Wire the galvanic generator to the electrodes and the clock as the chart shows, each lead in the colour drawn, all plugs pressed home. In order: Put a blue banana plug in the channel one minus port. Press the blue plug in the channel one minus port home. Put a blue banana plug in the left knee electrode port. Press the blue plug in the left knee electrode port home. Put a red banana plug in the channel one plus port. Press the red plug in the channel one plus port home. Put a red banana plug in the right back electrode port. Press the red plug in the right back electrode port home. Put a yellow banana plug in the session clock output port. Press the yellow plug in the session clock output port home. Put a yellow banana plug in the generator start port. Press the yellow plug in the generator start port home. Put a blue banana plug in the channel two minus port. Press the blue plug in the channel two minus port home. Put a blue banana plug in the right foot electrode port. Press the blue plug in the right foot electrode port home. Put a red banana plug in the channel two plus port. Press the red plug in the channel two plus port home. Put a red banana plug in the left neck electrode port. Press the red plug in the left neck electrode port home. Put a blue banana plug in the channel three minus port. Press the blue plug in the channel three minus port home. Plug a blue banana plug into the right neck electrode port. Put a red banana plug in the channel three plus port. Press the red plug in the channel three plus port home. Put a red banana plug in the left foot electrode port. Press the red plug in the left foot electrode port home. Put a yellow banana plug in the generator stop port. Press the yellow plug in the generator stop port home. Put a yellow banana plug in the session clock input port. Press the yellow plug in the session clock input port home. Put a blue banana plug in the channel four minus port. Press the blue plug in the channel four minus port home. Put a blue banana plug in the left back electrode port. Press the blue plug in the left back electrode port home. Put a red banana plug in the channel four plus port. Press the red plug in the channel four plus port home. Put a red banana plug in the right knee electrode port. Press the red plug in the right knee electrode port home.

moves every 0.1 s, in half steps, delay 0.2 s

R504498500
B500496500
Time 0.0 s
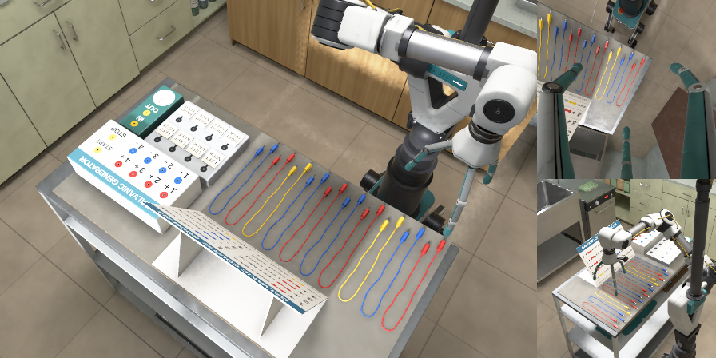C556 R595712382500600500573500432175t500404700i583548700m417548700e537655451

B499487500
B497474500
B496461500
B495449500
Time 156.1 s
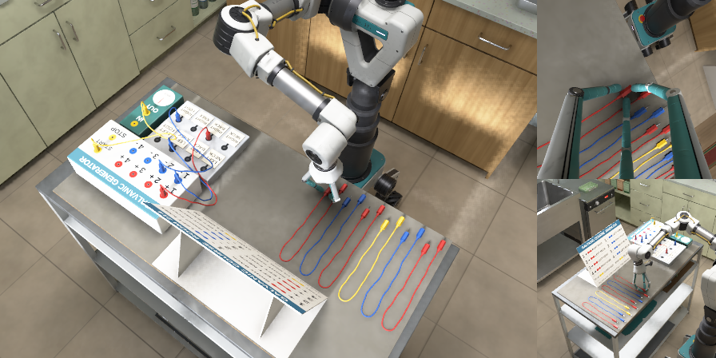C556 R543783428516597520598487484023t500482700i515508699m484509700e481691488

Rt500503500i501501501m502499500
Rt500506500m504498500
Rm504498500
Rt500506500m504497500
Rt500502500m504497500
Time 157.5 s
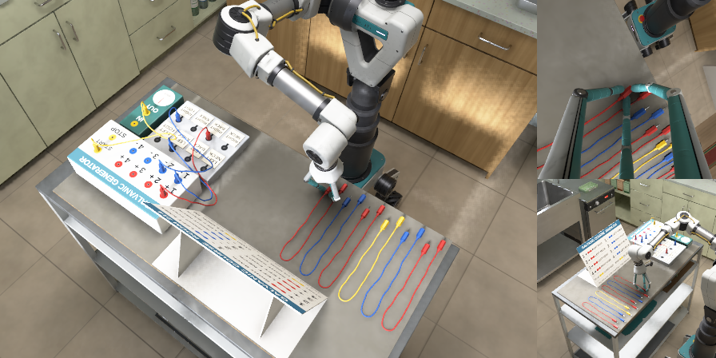C556 R543783429516597520598487484015t500488700i515508698m488507699e481691488

R496434500491496501500t500512495i486492495m515491494e489460523
R488414504485492500500t500512496i487491495m516491494
R473392504480488501500t500513495i485490494m517490493
R459384505478484502500t500513495i484490493m518489492e466446559
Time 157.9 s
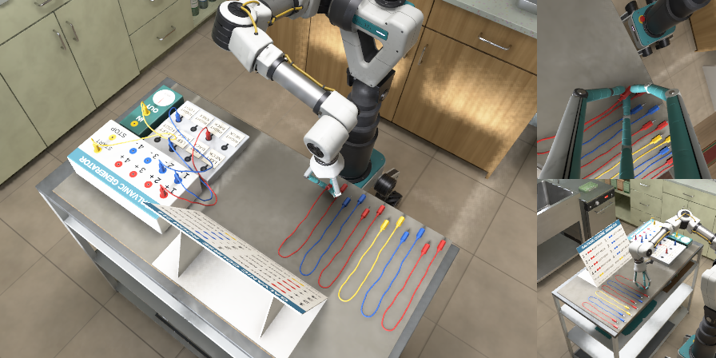C556 R542774428516598516598486487011t500490699i512508699m490507699e480686491

R445378502476482501500t500514494i482489492m518488491e463448567
R435380502473482502500t500515495i480488492m520487491e459452576
R425386500473482502500e456466577
R416398501475482503500e456476577
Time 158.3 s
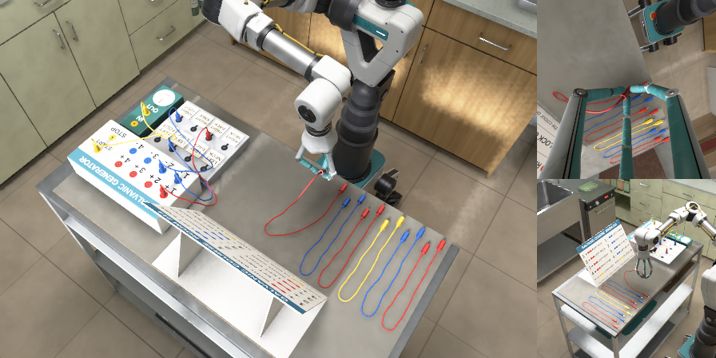C556 R533754428514599503599486499011t500491698i512508699m491507698e473676503

R401414499474484505500e455490575
R390428499474484505500e454498578
R380450499474484507500
R373466499476482507500
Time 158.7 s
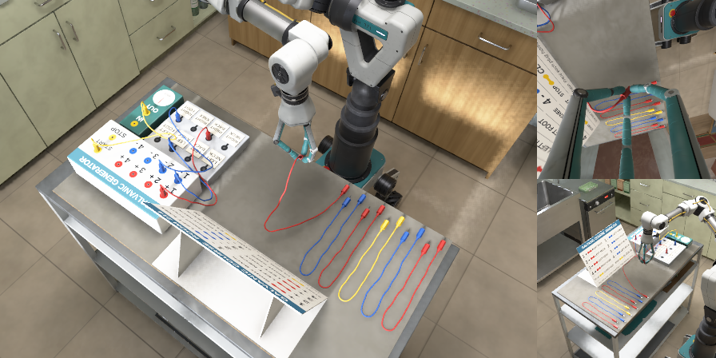C556 R518739427513599490599488510010t500491699i512507699m491506699e467673514

R371484498476482507500
R370494498475484509500e455538575
R369500500475484509500
R367500499474484511500
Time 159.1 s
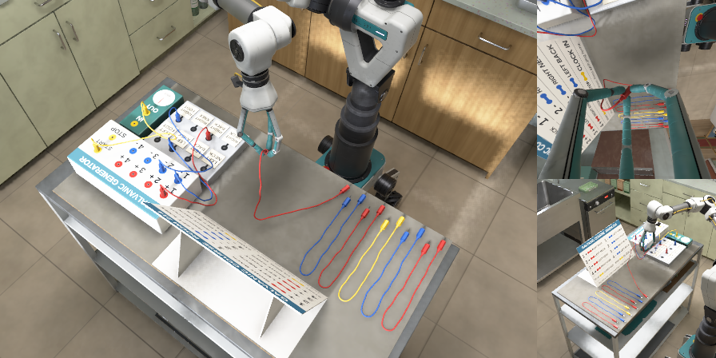C556 R493733426511596474597495523010t500491699i512507699m491506699e457678531

R367500499474484511500i480488490m519486491
R368500497474484511500e472544564
R369500500474486511500e476540559
R369500500474486511500
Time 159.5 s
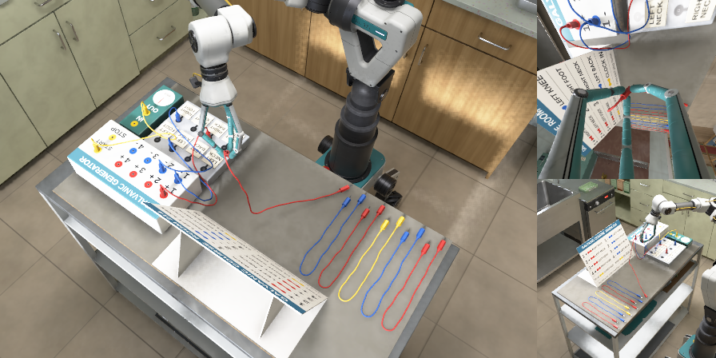C556 R469734425509592461594505533010t500491699i512507699m491506698e451686542

R367500499473486513500
R368502497473486513500
R370508498474486516500
R374522497475486514500e490542526
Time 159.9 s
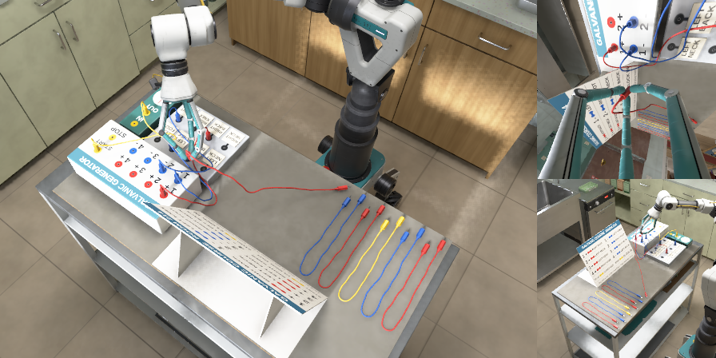C556 R448733424507586449591515539010t500491699i512507699m491506698e448691549

R389546499477488515500
R408572498480490513500
R442586500486494509500t500516494i479487490m520486491
R470582501t500515494i480487490m519487491
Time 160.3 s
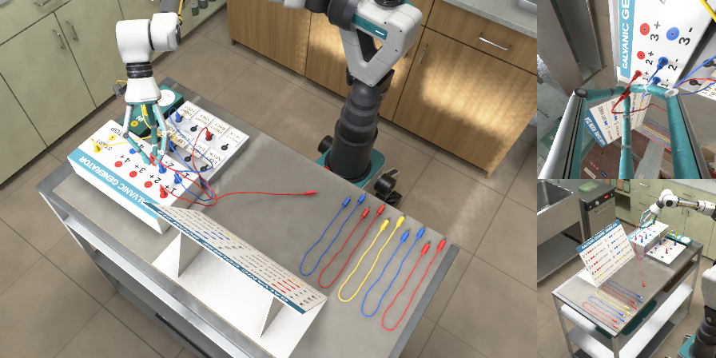C556 R426738422506578438586528543010t500491699i512507699m491506698e446698554

R493554501
R502526501
R504504500
hold
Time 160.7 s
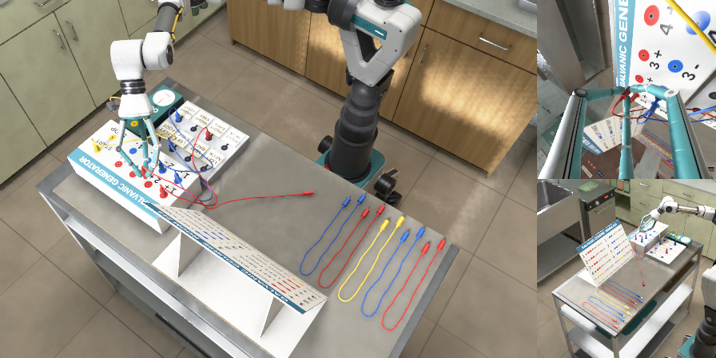C556 R420752422505575434584533543010t500491698i512507699m491506698e445707557

hold
hold
hold
R504496500
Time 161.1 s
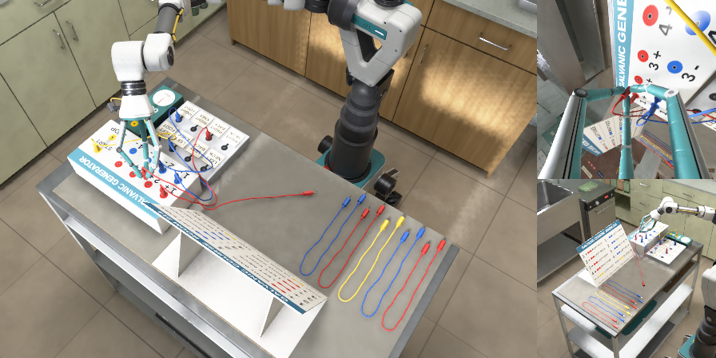C556 R420752422504575434584533543010t500491698i512507699m491506698e445707557

hold
hold
hold
hold
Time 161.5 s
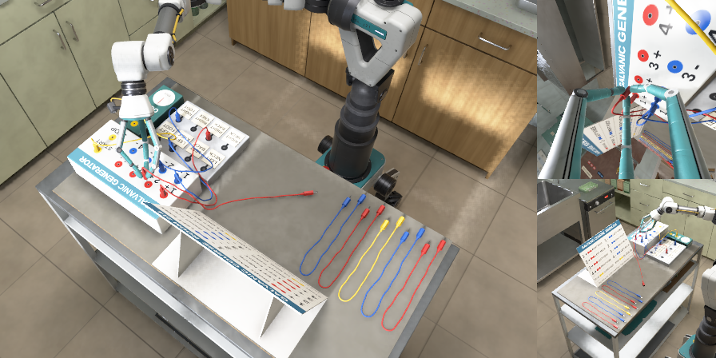C556 R420752422504575434584533543010t500491698i512507699m491506698e445707557

hold
R502508501
R502518501e500504504
R502524501
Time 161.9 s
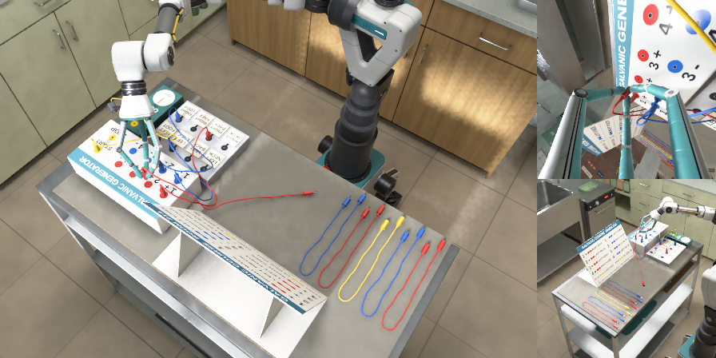C556 R420752422504575434584533543010t500491698i512507699m491506698e445707557

R504518501
R504510501
R504508501
R503510499
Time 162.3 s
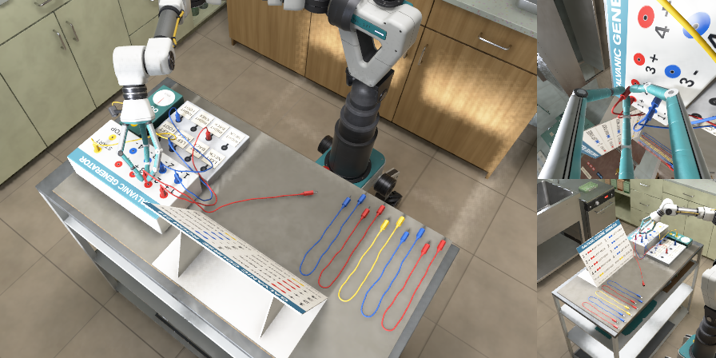C556 R420756422504575434584533543010t500491698i512507699m491506698e445708557

R504514500
R504512500
Ri479486489m520487491
Rt500519493i476485487m523485489
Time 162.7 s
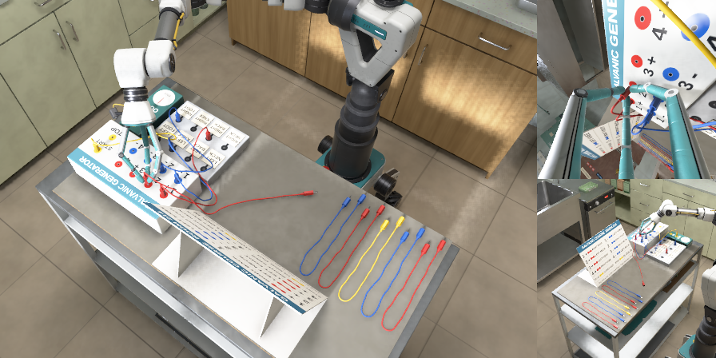C556 R420758422504575434584533543010t500490698i511507698m490505698e445709558

Rt500521492i474483486m526484487
Rt500522491i473483485m528484486
hold
R503510499
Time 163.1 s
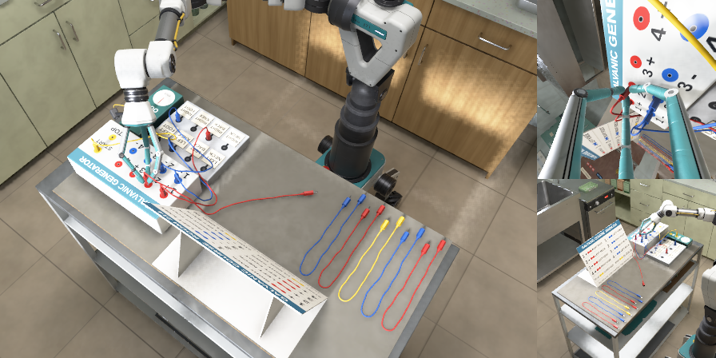C556 R420758422504575434584533543009t500490698i511506698m490504698e445709558

R504518500
R504520500
Rt500517494i480487490m521488491
R504500500t500506499i495496499m508497498
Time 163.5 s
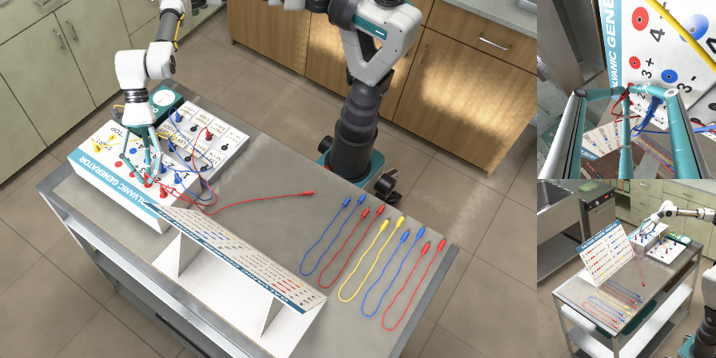C556 R420759423504575434584533543008t500491698i510505697m490504698e445710558

R505490498t500499500i502501502m500501500
R503488497i503502502m499501500
R503488497502500501500t500499499m499501499
R504484495516500502500t500499499i502501500m499501499
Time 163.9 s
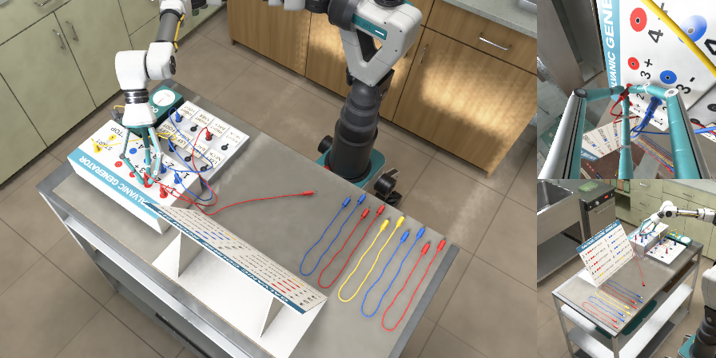C556 R420759423504575434584533543012t500488699i511506697m489505699e445710558

R505482493532500502500t500499500
R506476490544500503500t500499500i501501499
R507472488548500504500
R507468488548500504500t500498500m499500500
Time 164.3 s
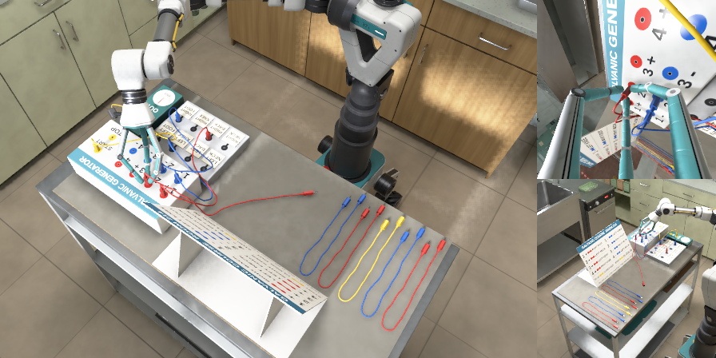C556 R420757422504582443584528547015t500487698i513508698m487506698e445707553

R504468489548500504500t500497501i501500502m498501501e544444369
R504476489548502504500t500497501m498502501
R504484491545502505500
R507492494533500504500
